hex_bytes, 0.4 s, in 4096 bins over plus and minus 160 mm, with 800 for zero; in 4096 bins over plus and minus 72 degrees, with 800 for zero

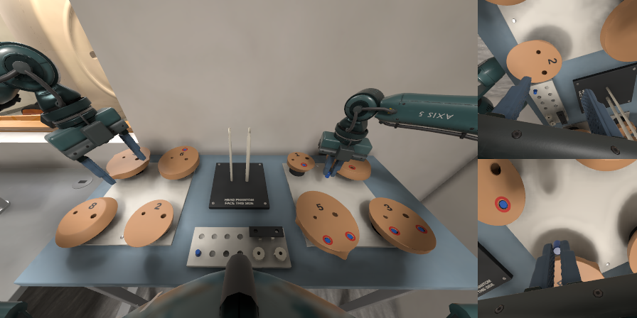R 280 346 352, 0 100 0, 94 0 -34, 10. L -263 253 272, 26 97 0, 49 -13 86, 70. Base. Head 0 40. Camera 459, 0 64 76, 100 0 0

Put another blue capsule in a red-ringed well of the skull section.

B7AB097EA800800800FFF8008008008008008005E2800800800800800
